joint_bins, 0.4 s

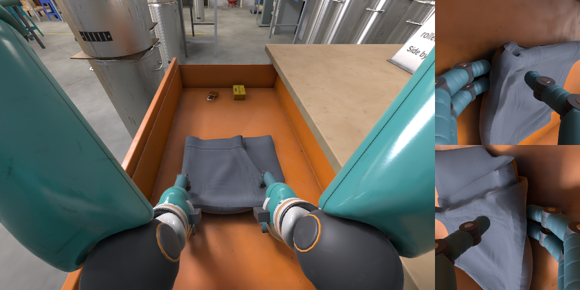R joints 84 21 -133 113 -164 74 146, 345 -106 675, 57 0 -82, -82 -6 -57, 39, tips 0 -29 146, 12 27 147, -12 27 147. L joints 83 17 -129 110 -161 77 150, 339 69 675, 58 0 -81, 81 7 58, 38, tips 0 28 146, 12 -27 146, -12 -27 147. Torso joints 480. Base. Head 0 48. Camera 187 0 1033, 67 0 -74, 0 -100 0

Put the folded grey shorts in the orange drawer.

125 139 140 131 141 113 109 77 128 128 128 128 128 128 128 128 128 128 136 136 131 141 112 114 78 128 128 128 128 128 128 128 128 128 129 128 128 128 128 128
